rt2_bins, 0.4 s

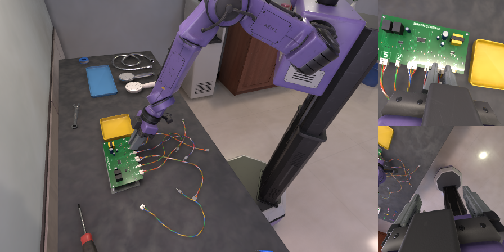R 419 69 1243, 0 0 -100, 0 -100 0, 94. L 535 471 839, 36 36 -86, 71 -71 0, 17. Camera 207 893 1421, 21 -70 -68, -93 -36 8

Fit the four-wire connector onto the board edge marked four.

0 128 128 128 128 128 128 0 127 127 130 129 128 128 169
